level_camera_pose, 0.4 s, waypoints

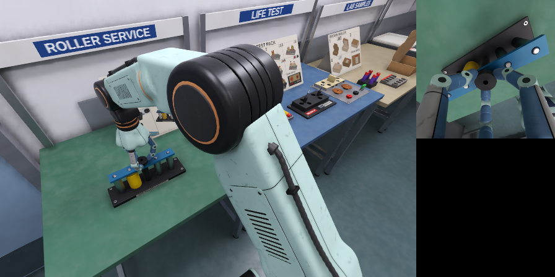R -219 487 417, 1 100 0, 89 -1 -46, 30, tips 0 -23 146, 20 11 147, -20 12 146. Base. Camera 605, 0 68 73, 100 0 0
R445622354501600500589499454030t500500500i500500500m500500500 B500500500

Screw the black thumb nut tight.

R445622354500600500587499451042t500493499i506504499m494503499
